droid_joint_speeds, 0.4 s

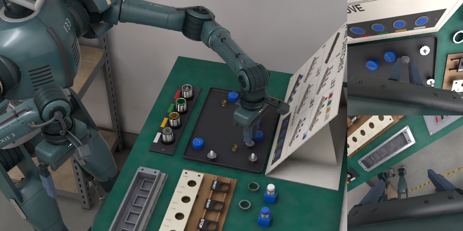R joints 107 59 -84 116 108 -104 60, 379 -243 240, 0 0 -100, 0 -100 0, 110. L joints 74 33 -72 69 74 -94 29, 574 237 50, 1 0 -100, -6 -100 0, 19. Torso joints 388. Base. Camera 1076 -783 1195, -44 58 -68, 82 57 -4

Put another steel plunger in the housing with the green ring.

[0.00, 0.00, 0.00, 0.00, 0.00, 0.00, 0.00, 0.00, -0.03, -0.01, -0.01, -0.01, -0.02, 0.03, -0.01, 0.83, 0.000, 0.000, 0.000, 0.000]
